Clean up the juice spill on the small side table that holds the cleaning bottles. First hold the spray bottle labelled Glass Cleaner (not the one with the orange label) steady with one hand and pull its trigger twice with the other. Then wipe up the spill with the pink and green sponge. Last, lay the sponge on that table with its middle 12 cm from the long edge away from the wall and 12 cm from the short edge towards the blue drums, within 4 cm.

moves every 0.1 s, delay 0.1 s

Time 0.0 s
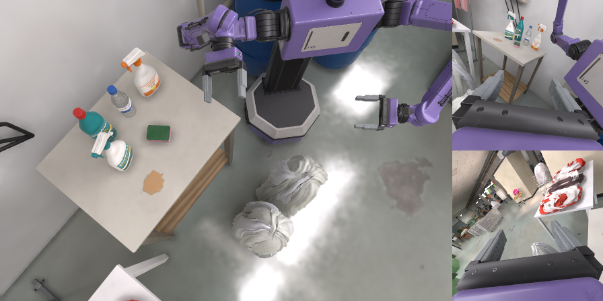C575 R498692339501517402410543507094e465750431 L616757355403521513510487599094e708713415

hold
R499500499
R493500497501500501500
R482501492502501502500
R467502487503502503500
R452505482504503504500e499498504 Le500500500
R438509479505504505500e498497504
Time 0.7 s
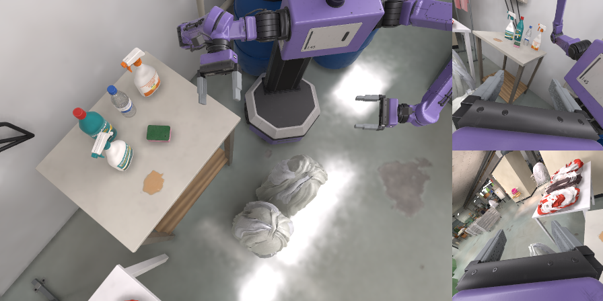C575 R490692335499520402409540509094e465750431 L616757355403520513510487599094e708713414

R426514477506505506500e499497505
R415518479506506508500e499496505 Le499498499
R407523483507507509500e499495505 Le498498499
R401529488508508510500e500495505 Le498500500
R400532495508508511500e501494503
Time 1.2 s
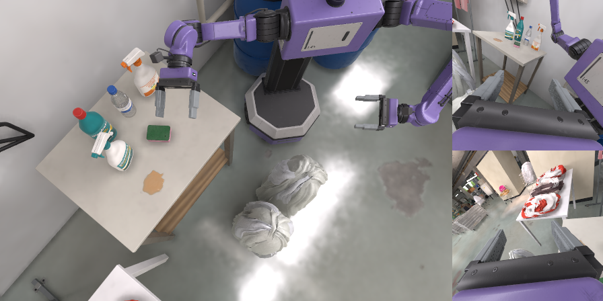C575 R455700327489529405406529520094e465747433 L616758355403520513510487599094e708712414

R401535502508508511500e500494503
R407536509508508511500e500494503 Le502502500
R414535515508508510500e501493502
R425533518508507510500e501494501
R438527519507506509500e501495501
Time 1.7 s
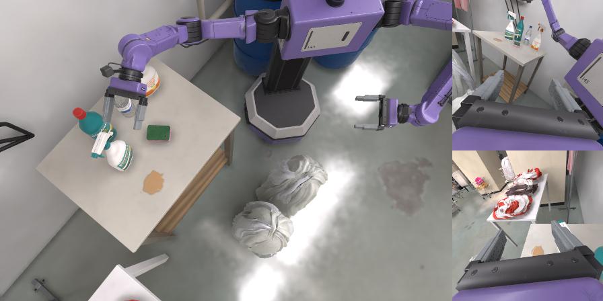C575 R410717330473539412406509533094e465745434 L616758355403521513510487599094e708713414

R452522518506505507500e501495502
R467515514504504505500
R481509509
R492503504501502502500
R498501501
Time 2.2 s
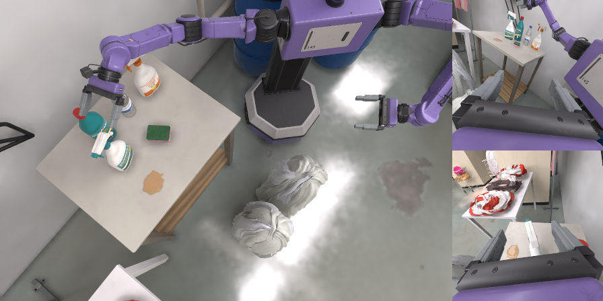C575 R396723336466542416407501538094e465743434 L616757355403521513510487599094e708713414

hold
hold
R501508499
R501518497
R501530495
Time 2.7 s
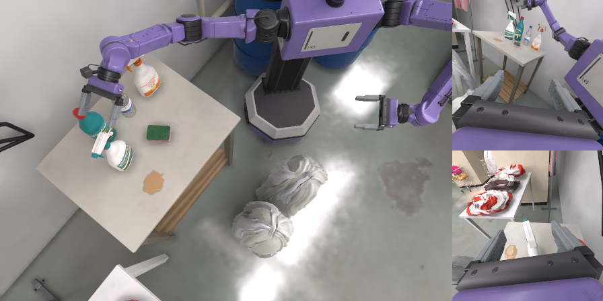C575 R396725335465542416408500539094e464744436 L616757355403521513510487599094e708713414

R500537491500501499489
R497535484
R493529476500501500489
R490523471
R488519469500500500495
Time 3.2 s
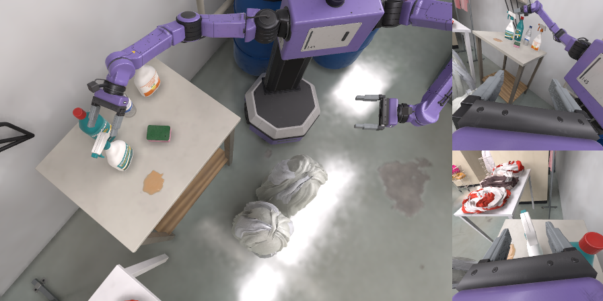C575 R394740328464542417408500540072e465745434 L616757355403521513510487599094e708713414

R490514473
R492510479
R495507486
R496504491
hold
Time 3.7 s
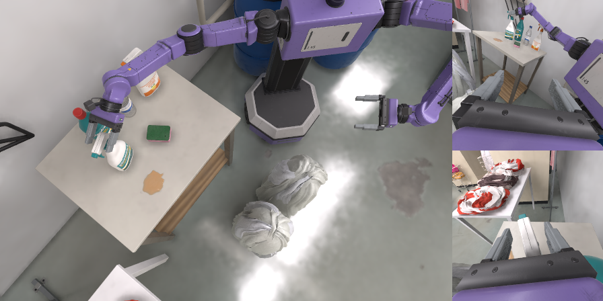C575 R391745319464542417408500539067e466745422 L616757355403521513510487599094e708713414

hold
hold
R500500500500500500460
R500500500500500500460
R501500500500500500460
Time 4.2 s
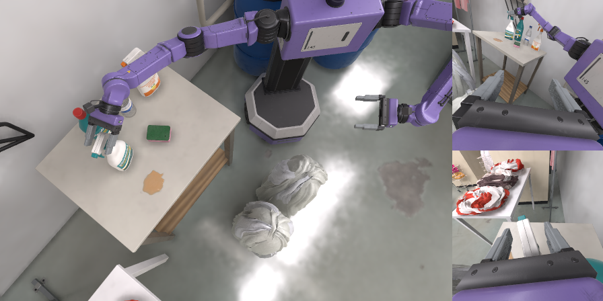C575 R390745318464542417408500540046e467745421 L616757355403521513510487599094e708713414

R501500500500500500468
hold
hold
R500493500 L494498499500499500500
R502486500 L487496498499497501500
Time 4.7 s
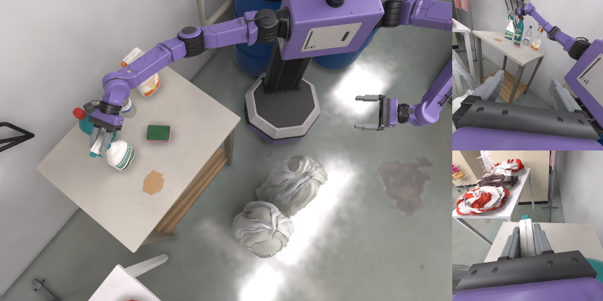C575 R390745318464542417408500540028e467745421 L616757355403521513510487599094e708713414

R516477501500497500500 L479494497498496502500
R533471503499495501500 L475493497498494502500
R550468505498492501500 L473492497498494502500
R560471506498490500500 L471491497498493502500
R564475505499488500500 L470491496498493503500
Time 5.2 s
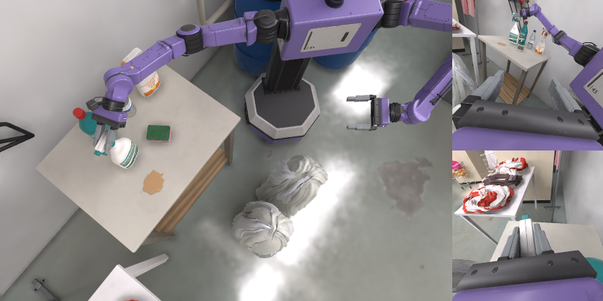C575 R404735319471543415405500532028e465745429 L604754353402518505503489599094e705712412

R565479504499488500500 L469491496498493503500
R566480503499488500500 L470491495498493503500
R568481503499487500500 L470491496497493502500
R568482504499486500500 L471491496497493502500
R568484505499486501500 L470491496498493503500
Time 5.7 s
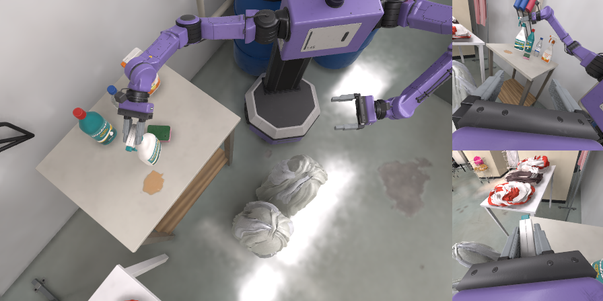C575 R433728319487543411401500515028e464746437 L589751351401515494493493599094e701712408

R568487507499486501500e501500515 L470492496498493503500
R568489508499486501500 L470491496498493503500
R569491509499486500500 L470491496498493502500
R569492511500486500500 L470490496498493503500
R568495512500486500500 L470490495497493503500
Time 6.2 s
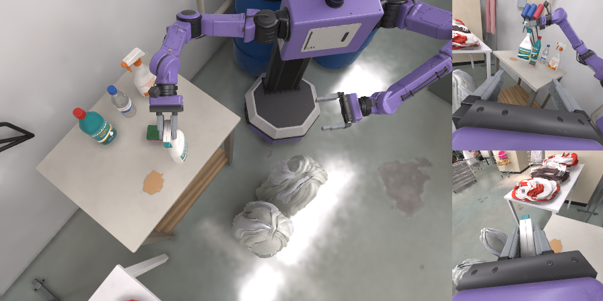C575 R459725322503542409400500496028e464747442 L577747349402511485484495599094e696715402

R568496513500487500500 L470491495497493503500
R567498513499488500500 L470491495498493503500
R567498515499489500500e500499504 L469491497498494503500
R565499515499489500500e500497502 L470491497498494502500
R564499515500490501500 L472491497498494502500
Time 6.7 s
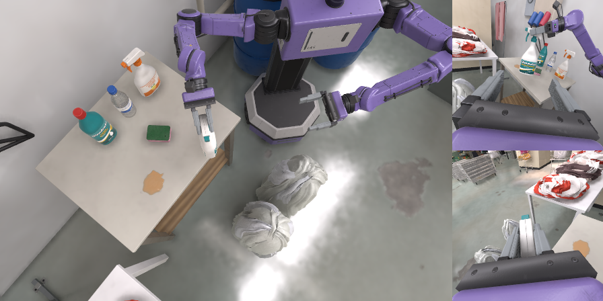C575 R491725327521542412403501477028e464747445 L561743347404507475474498597094e692732392

R564499515500491501500 L474491494498493503500
R565500515500491501500 L474490492498492503500
R565501515500492500500 L472490493498492503500
R563501516500492500500 L471490494498493503500
R554500514499494500500 L475491496498494503500
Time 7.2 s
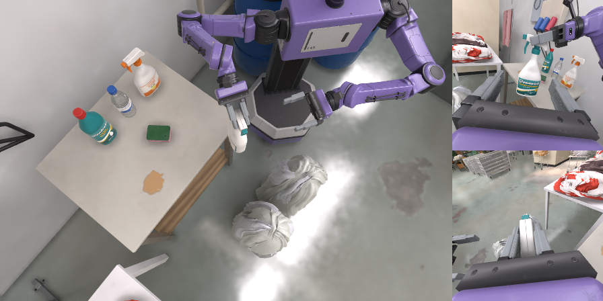C575 R517726332531543415406501466028e464747440 L549740345406503466466499594094e679757385

R543500511499495501500 L481493497498495503500
R526499507 L489495499
hold
hold
hold
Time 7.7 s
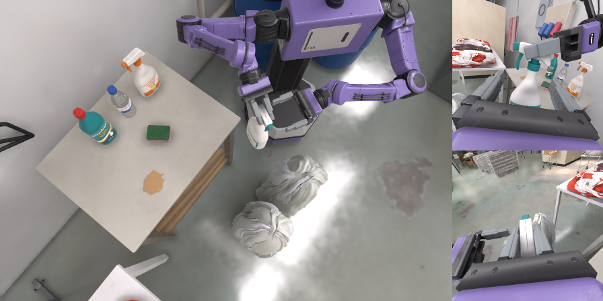C575 R531727335536542417408500461028e464747436 L543738344408500461461500592094e672762384

hold
hold
R501498502
R502497502 L502499501
hold
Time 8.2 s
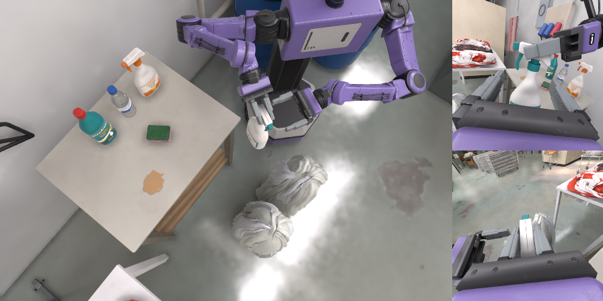C575 R531727335536542417408500461028e464747436 L543738344408500461461500592094e672762384

hold
hold
hold
hold
R500498502 L494499499
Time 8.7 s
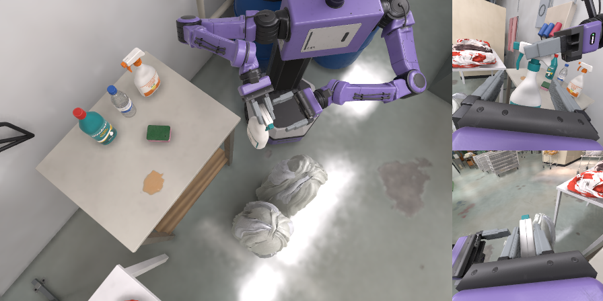C575 R531726335536542417408500461028e464746436 L543738344408500461461500592094e672762384

L487499496
L478499491
L472499488
L469498487e467495497
L469498487
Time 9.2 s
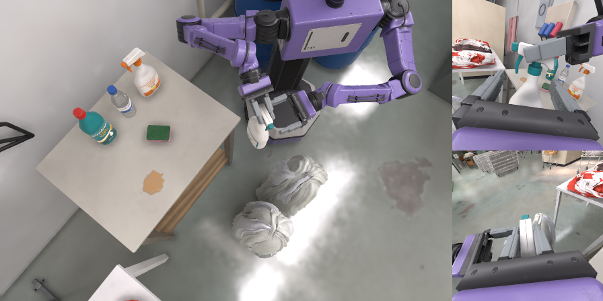C575 R531726335536542417408500461028e464746436 L535738341408500461461500592094e662760383

L474498489
L480498492499499500494
L485498497
L489499500
L494499502500500500500
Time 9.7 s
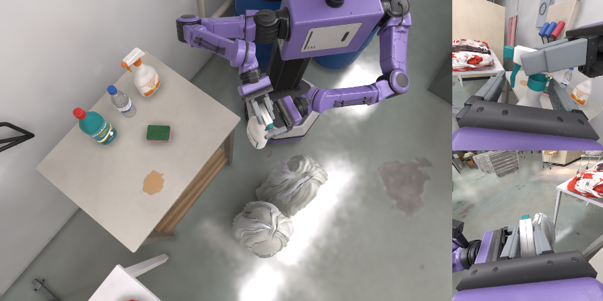C575 R531727335536542417408500461028e464746436 L524737337408500460460501592088e652758383

hold
hold
L501500501500500500460
L501500501500500500460
L500499501500500500468
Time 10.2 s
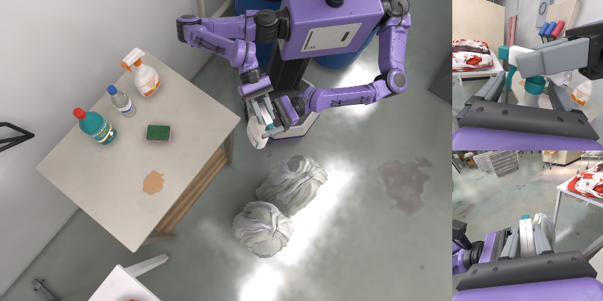C575 R531726335536542417408500461028e464746436 L523737337408500460460500592061e651758383

hold
L501498501499500500530
hold
R501498501501500500500
hold
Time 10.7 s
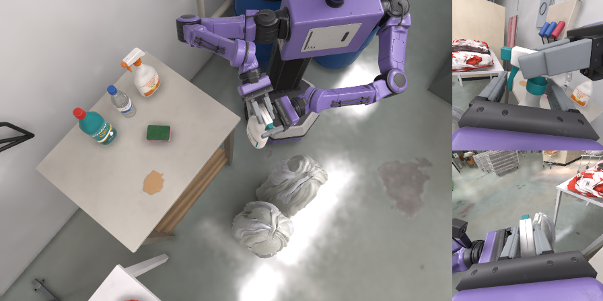C575 R531726335536542417408500461028e464746436 L523737337408500461461500592086e651757383

hold
L500500501500500500460
L501500501500500500460
L500499502500500500473
hold
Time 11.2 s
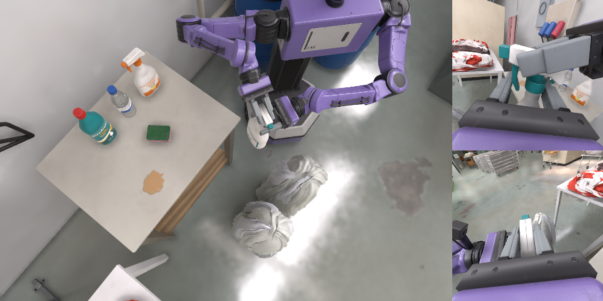C575 R531726335536542417408500460028e464746436 L523737337408500461461500592056e651758383

L501498501500500500538
hold
hold
hold
hold
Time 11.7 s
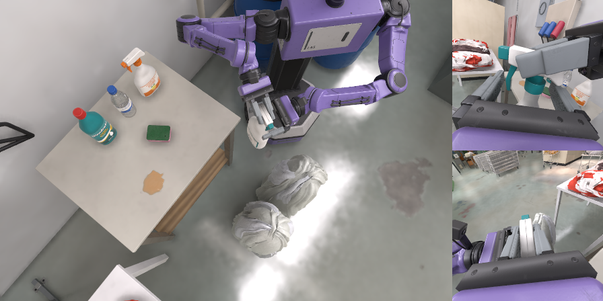C575 R531726335536542417408500460028e464746436 L523737337408500461461500592094e651757383

hold
hold
L511500504
L524500509
L539499514
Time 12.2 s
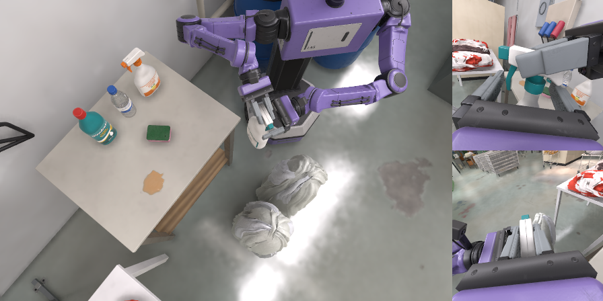C575 R531727335536542417408500460028e464746436 L526737338408500461461500592094e655758383

R500498501 L550498517
R489497499500502500500 L556499519
R475496496500503500500 L556499520
R457495492500505500500 L547500518
R444495489500506500500 L535500514
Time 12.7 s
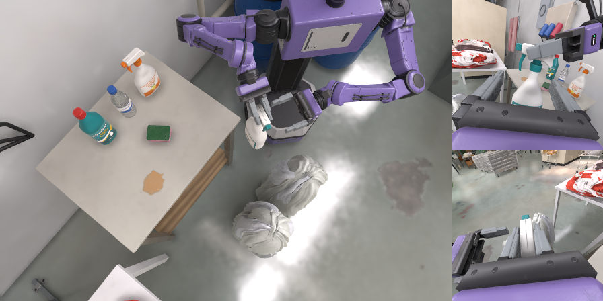C575 R526726334534543416407500462028e464747439 L547737344408500460460500592094e677762386

R436495488499507500500e501502517 L520499509
R434494487499508500500e501500515 L509499504
R434495487500509500500
R435495488500510500500
R436495488500510499500
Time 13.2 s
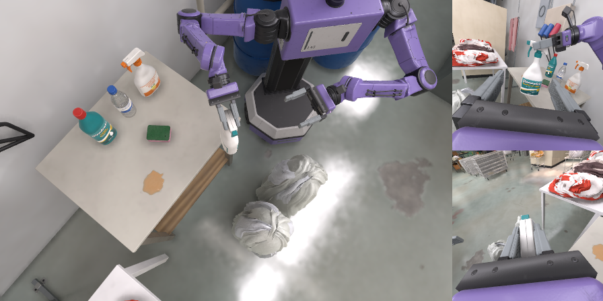C575 R497725328524543413404499473028e464747444 L554737347408500461461500592094e683762387

R435496488499511499500
R434496489500511500500
R434498489500512500500e501497496
R434499490500513500500e500496495
R435500491500514500500
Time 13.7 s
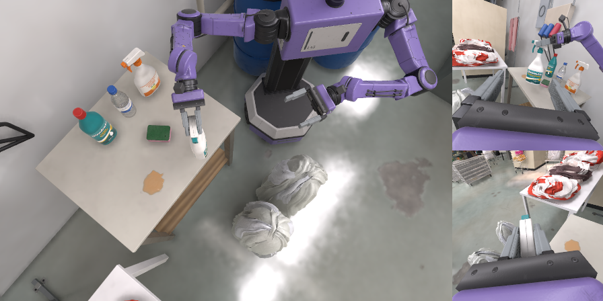C575 R468724323510543410401500489028e464747443 L554737347408500461461500592094e683762387

R435501493500514500500
R435503494500514500500
R434505496499514500500
R434507497500514500500
R435510498500514500500
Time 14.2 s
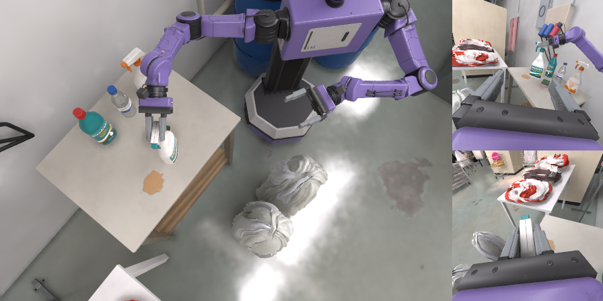C575 R434727320489542410401500512028e464746438 L554737347408500461461500592094e683762387

R436512498500513500500
R438513498500513500500
R438515499501512500500
R438516498501512500500
R440517497500511500500
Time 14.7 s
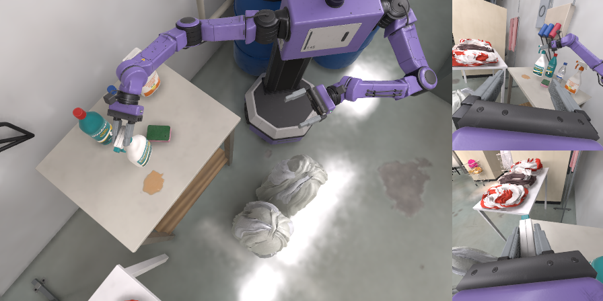C575 R405735319472542414405500531028e465746429 L554737347408500461461500592094e683762387

R452520498500510500500
R467522499501507499500
R484518500 L502499502
R496512501
R503504500
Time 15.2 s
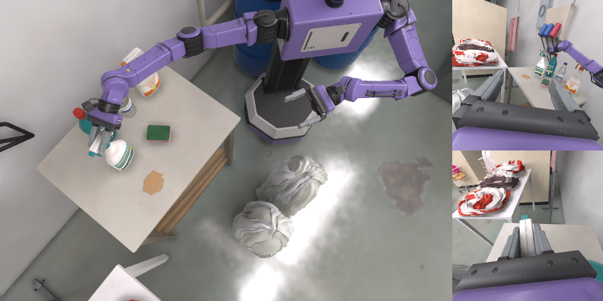C575 R390745318464542417408500539028e467745421 L553737347408500461461500592094e683762387

R504500501
L502499501
hold
hold
hold
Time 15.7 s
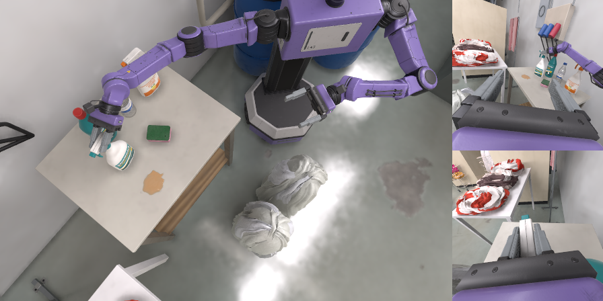C575 R390745318464542417408500539028e467745422 L554737347408500461461500592094e683762387

hold
L502499500
hold
hold
hold
